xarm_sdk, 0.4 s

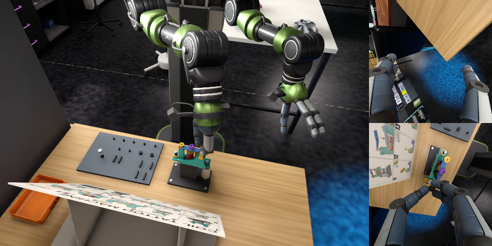R 568 138 1062, -6 -2 -100, -94 -34 6, 3, tips 0 -11 145, 12 9 147, -12 10 146. L 413 405 1008, 61 33 -72, -63 -34 -69, 126, tips 0 75 145, 12 -74 147, -12 -74 147. Base. Camera 952 165 1533, -68 -13 -72, -20 98 1
right.set_servo_cartesian([568.0, 138.0, 1062.0, 176.6, 0.0, -69.9])
right.set_gripper_position(21)
right.move_thumb(0.0, -11.0, 145.4)
right.move_index(11.5, 8.8, 147.0)
right.move_middle(-11.5, 9.6, 146.0)
left.set_servo_cartesian([412.9, 404.6, 1008.2, -136.0, 0.1, -61.4])
left.set_gripper_position(850)
left.move_thumb(0.0, 75.2, 145.4)
left.move_index(11.5, -74.0, 146.6)
left.move_middle(-11.5, -74.0, 146.5)
base.move(0.0, 0.0, 0.0)

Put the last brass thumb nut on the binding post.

right.set_servo_cartesian([568.3, 140.6, 1052.7, 176.8, 0.3, -69.5])
right.set_gripper_position(0)
right.move_thumb(0.0, -7.3, 144.2)
right.move_index(11.5, 4.9, 145.6)
right.move_middle(-11.5, 7.7, 145.1)
left.set_servo_cartesian([412.8, 403.9, 1008.5, -136.0, 0.2, -61.4])
left.move_index(11.5, -74.1, 146.5)
left.move_middle(-11.5, -74.1, 146.5)
base.move(0.0, -0.1, 0.0)
